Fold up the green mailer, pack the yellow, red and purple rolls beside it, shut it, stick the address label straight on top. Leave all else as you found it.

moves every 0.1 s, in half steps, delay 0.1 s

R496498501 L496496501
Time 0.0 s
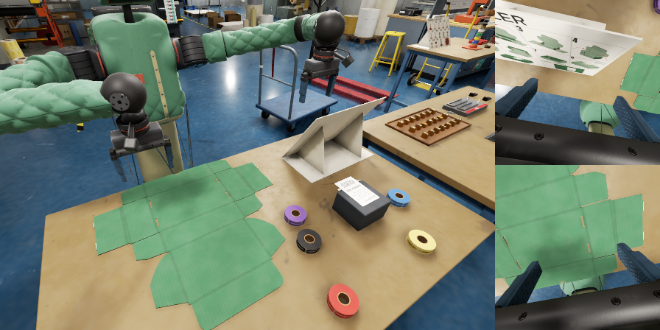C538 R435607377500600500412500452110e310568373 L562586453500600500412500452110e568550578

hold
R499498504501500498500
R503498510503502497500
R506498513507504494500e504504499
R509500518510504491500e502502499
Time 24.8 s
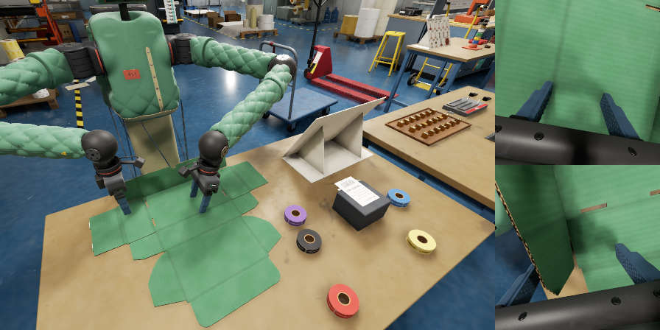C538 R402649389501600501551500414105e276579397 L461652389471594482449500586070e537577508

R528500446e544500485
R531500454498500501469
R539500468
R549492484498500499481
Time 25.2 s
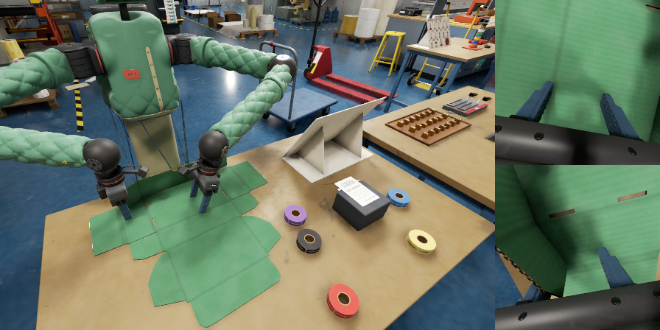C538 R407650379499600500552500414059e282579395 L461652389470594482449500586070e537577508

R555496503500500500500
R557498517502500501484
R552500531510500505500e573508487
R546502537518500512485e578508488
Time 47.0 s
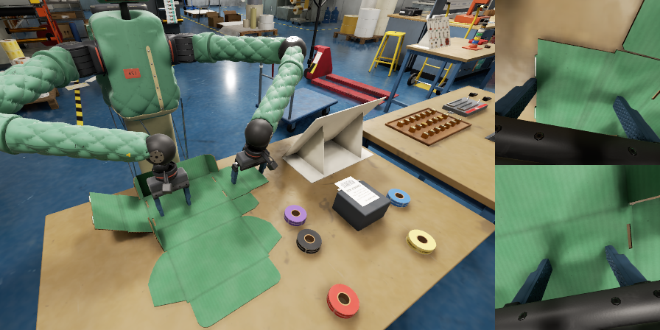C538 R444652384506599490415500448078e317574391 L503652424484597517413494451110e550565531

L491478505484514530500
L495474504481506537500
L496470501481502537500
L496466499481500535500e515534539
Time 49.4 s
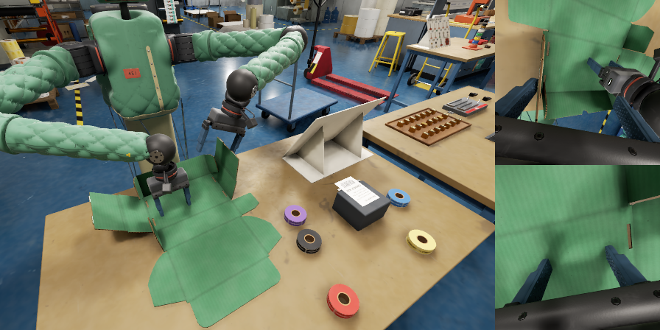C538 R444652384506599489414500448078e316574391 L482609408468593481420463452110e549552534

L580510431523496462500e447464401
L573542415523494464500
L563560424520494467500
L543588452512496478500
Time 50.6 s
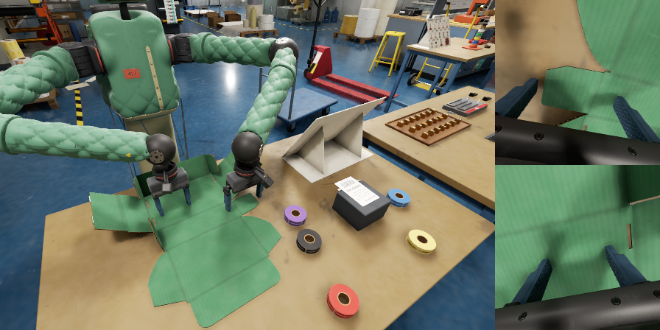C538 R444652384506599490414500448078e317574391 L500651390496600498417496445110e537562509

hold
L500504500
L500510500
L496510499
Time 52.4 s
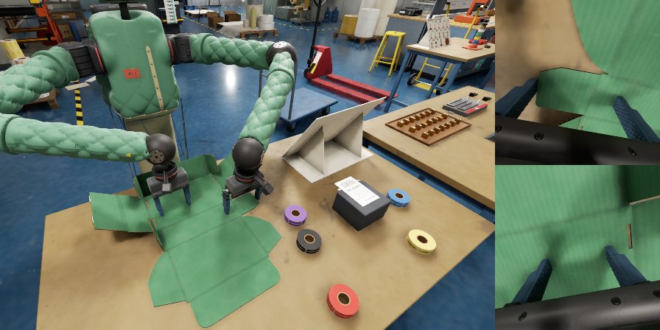C538 R444652384506599489414500448078e317574391 L499652389491599507417497445110e534564505

L489492505513514515500
L488492510501524512500
L490484509491522519500e510522512
L493478506485512529500e519528524
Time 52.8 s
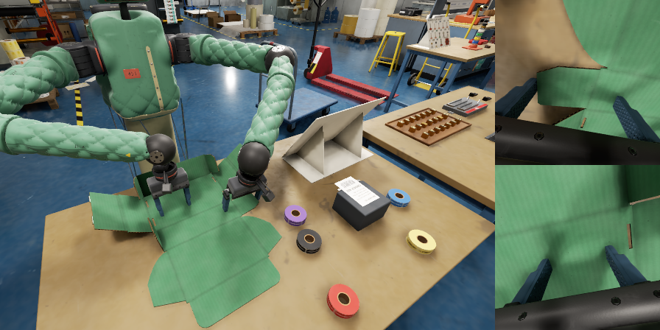C538 R444652384506599489414500448078e317574391 L498651390484597516412493454110e533567502

L497472503481504537500
L497472503481502537500
L496468501483500534500
L494462500482500532500
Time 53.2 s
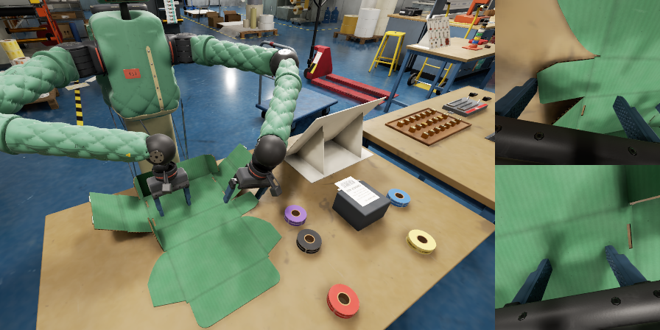C538 R444652384506599489414500448078e316574391 L498645391459591504416464460110e540574512

L489460499483500528500
L484456496486498523500e508520512
L476454488486494516500e501508504
L470452482486492510500
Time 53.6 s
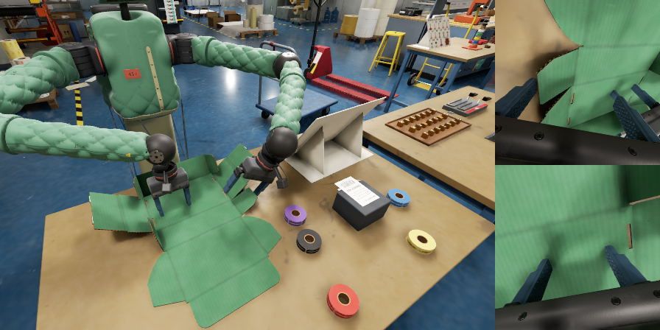C538 R444652384506599489414500448078e316574391 L497639390446584495423449463110e543577517

L467456478487490506500
L465468479488486501485
L466476476487484499500
L464488475488484495470e494494487
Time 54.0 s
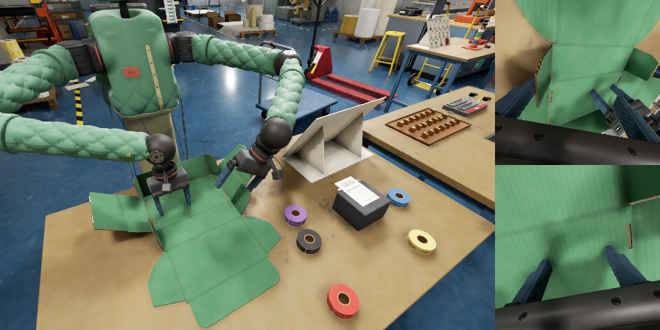C538 R444652384506599489414500448078e317573391 L490631386445582483427443461102e544575519

L457506473491484490500e484488473
L452520470496486485480
L453538474503492480500
L460546476509498479490
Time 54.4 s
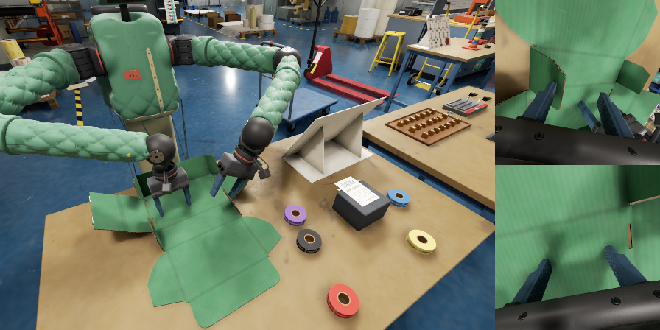C538 R444652384506599489414500448078e316575391 L481634379456586474426449456060e541571514

L468558484512500476500
L478556490514500475500e457492435
L488542495511500480500e462488446
L491528498508500485500e470496459
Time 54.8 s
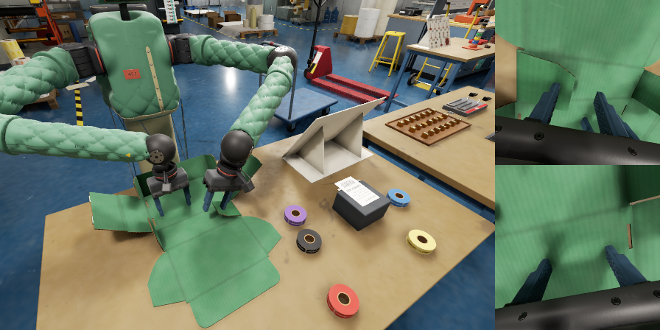C538 R444652384506599490414500448078e317574391 L476644377469593482420464453050e535569506

L496516501
L502494501
L517468510
L533446522501500498487
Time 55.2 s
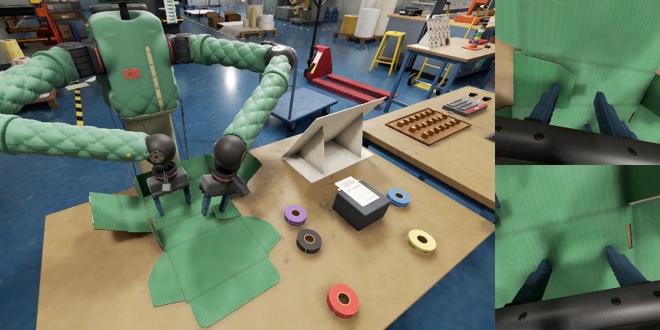C538 R444652384506599489414500448078e317574391 L477645377473595484418469452050e533566503

L553446533508500485500e505466511
L565466538516500475472e493454498
L570492534521500465500e479458479
L564512527524500462478e470472467
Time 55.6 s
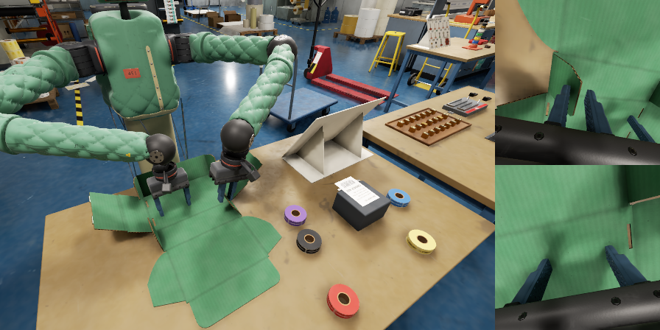C538 R444652384506599489414500448078e317574391 L487638383485598491415482450022e535559506

L540512516517500472500e472486466
hold
hold
hold
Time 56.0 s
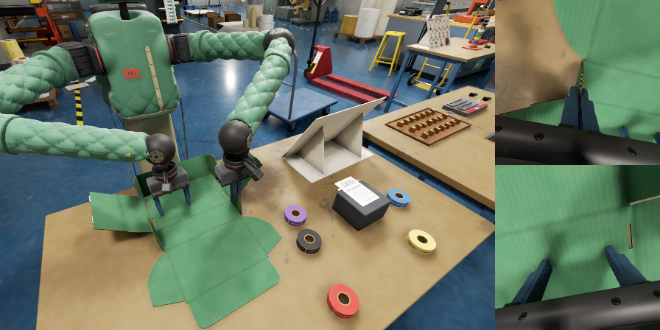C538 R444652384507599489414500449078e317574391 L494639386500600500414500449002e531553503

L504506499
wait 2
L500500506497500497500
L494496514
L487490527495500495500
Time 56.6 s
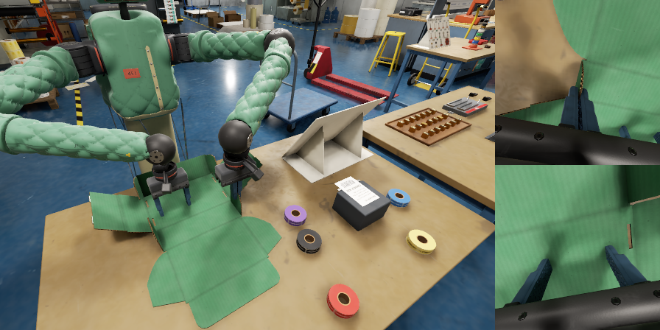C538 R444652384506599489414500449078e317574391 L494639386500600498414499449002e532552504

L479484537495500495500
L471484546495502497500
L466486549496504499500e509486518
L462494550496504499500e509490518
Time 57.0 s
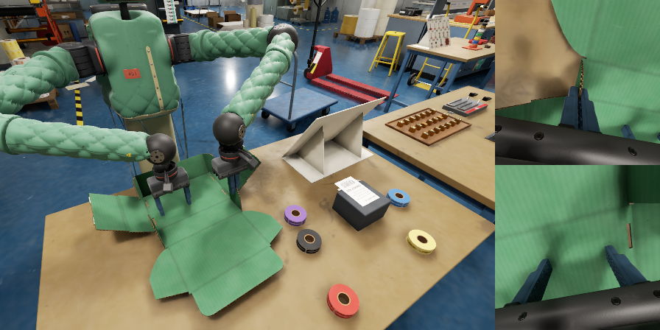C538 R444652385506599490415500447078e317574390 L492637391506600492415501447002e535549509

L460502551496506499500
L460514551496506499500
L462526550498506499500
L465538545498508501500
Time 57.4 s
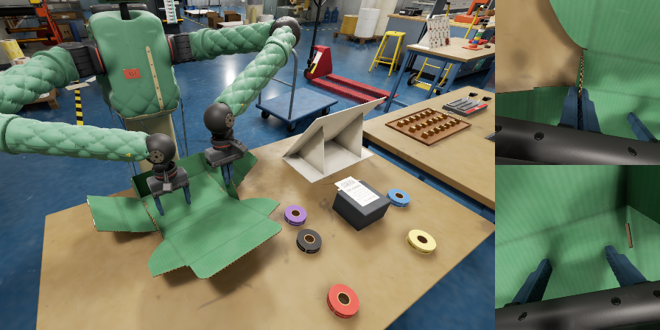C538 R444652385506599491415500447078e317574391 L487636400511598483416500446003e538545516

L472546539500508500500
L477550529500506500500e502524493
L481552522e499522488
L489550512504506501500
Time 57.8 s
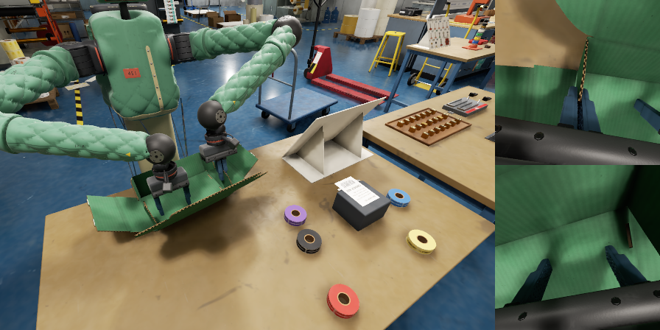C538 R444652385506599490415500447078e317574391 L482639407513596477415499447003e540545519

R501518496 L491548507504506501500
R499494498 L498540501
R500462500
R500420506498504499500e496462501
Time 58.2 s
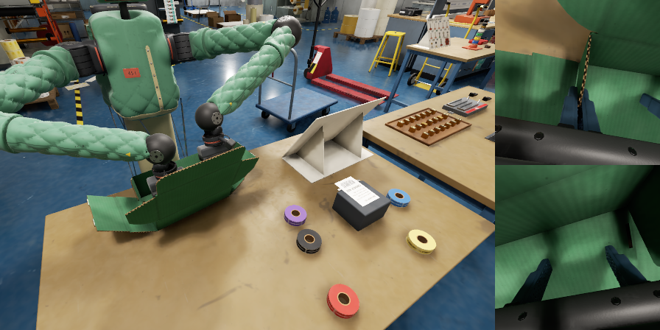C538 R444652385506599490415500447078e317574391 L480642409514596476415499448003e540546519

R495384512498502499497e492444502
R485376515493502496500e478440504 L498522507505500503500
R474390512485502492486
R452426505470500484500
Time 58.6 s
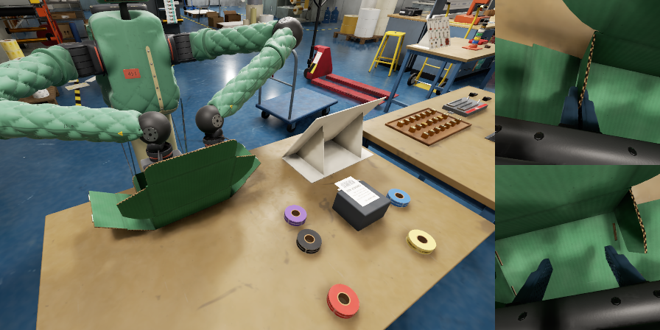C538 R443630386508599486414500449066e311562391 L481644408515596475414500449002e540546519

R430456497457500475488
R420482496450500471500
R420492496450500471500e389516519
R434516496465500479500e415528516
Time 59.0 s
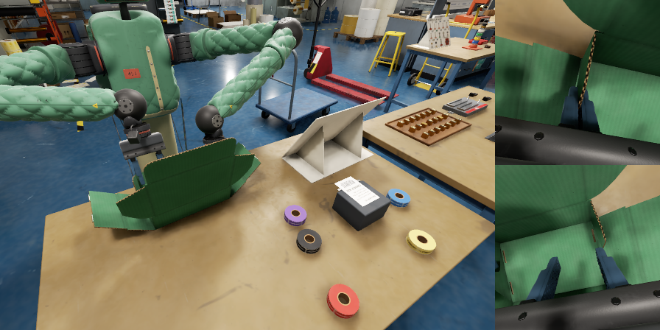C538 R431622386522590462414500449052e294560394 L481644408514596475414500449002e540546519

R454534492480500487500e447534511
R477534494
R493514498498500499497
hold
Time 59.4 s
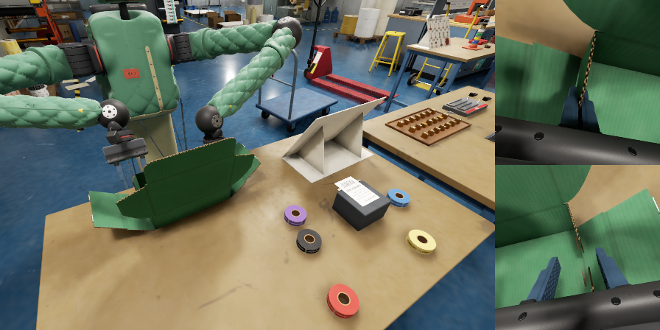C538 R421627384532579447414500449052e280565397 L481644408515596476414500449002e540546519

hold
hold
L499518502
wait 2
R501506502 L497522505508502506500
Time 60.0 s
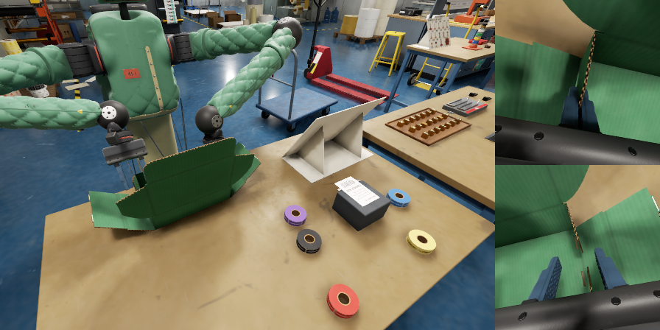C538 R421627384532579447414500449049e280565397 L480644408515596476414500449002e540546519

R499516504 L498526507510502507500
R497522505501498502500 L496532507513500509500
R497520505501498502497 L496534507515500508500
R497518503 L496536507515500510500
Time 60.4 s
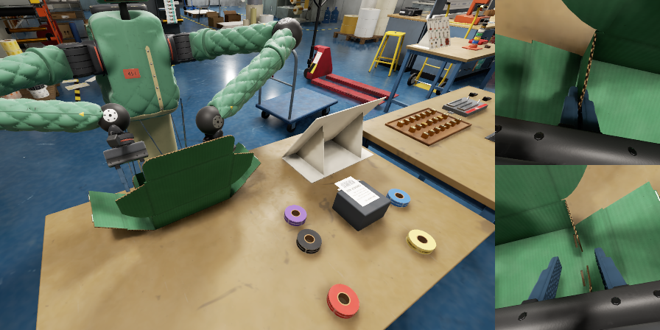C538 R420630385531579447414500449049e280566396 L480644409513597478414500449002e540547519

R497520505 L498538507515502510500
R497522505 L499536504513502509500
R497520505500498500500 L499534504512502507500
hold
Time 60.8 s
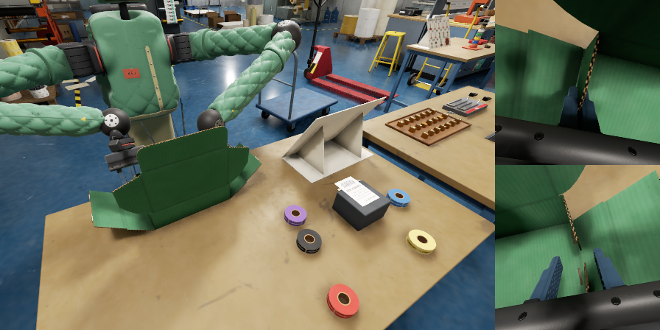C538 R420635385531579447414500448046e280569396 L479647410510598484414500449003e540549517

R499500502
hold
hold
R502526506500504500492e517514495
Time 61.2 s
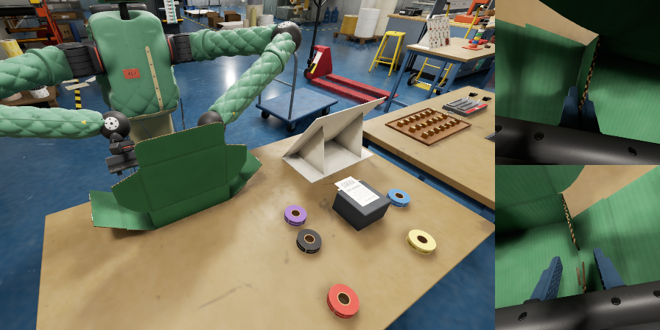C538 R419636385532579448415500448046e279570397 L479648410509599486414500449002e540550517

R502552508498506501485e521526492
R512548492e531524491
R524526474500502500494e531516491
R531510464e533506491
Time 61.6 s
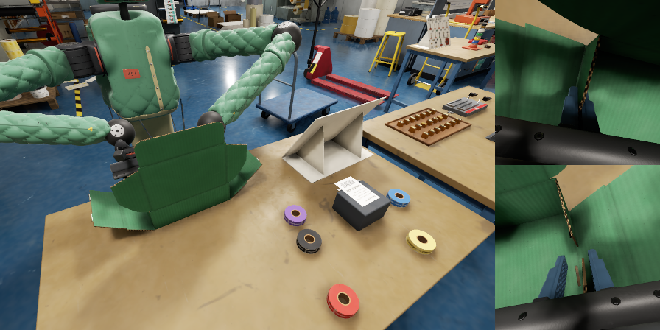C538 R420644385530579446413499450031e282573396 L479648410509599486414500449002e540550517

R529512465500500500493
R523514471
R515514479
R509510487
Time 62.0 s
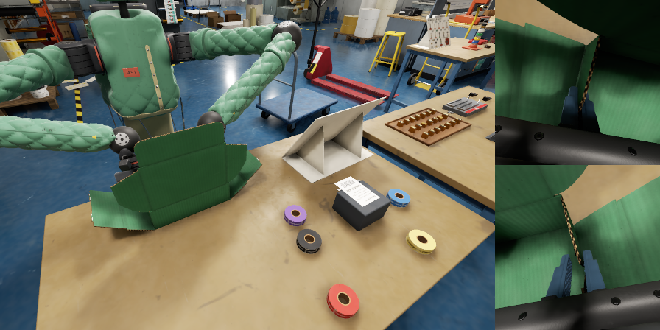C538 R426646378530579447413499450018e287573394 L479648410508599486414500449002e540549517

R506508492
hold
R500504500498500499482
R501502502
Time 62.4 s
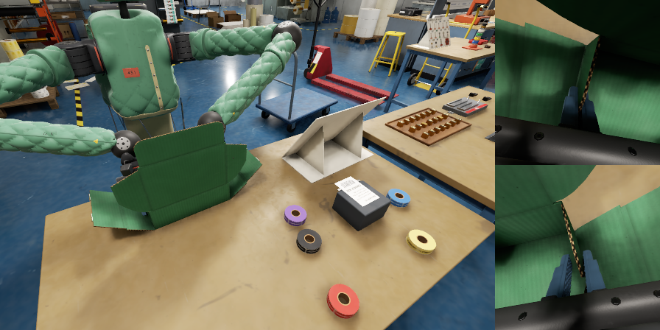C538 R427647376530580447413499450018e288574394 L479648410508599486414500449002e540549517

hold
hold
L501514502505498505516
R499504502 L501508502
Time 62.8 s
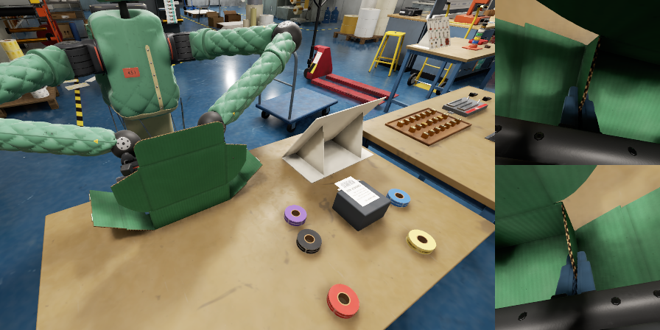C538 R427647376530580447413500450002e289574394 L479648410508599486414500449002e540549517

R499506502 L501494502505500503500
L501458502
R499506502498500499500 L502430506e498476509
L515414515501500504500e505470526
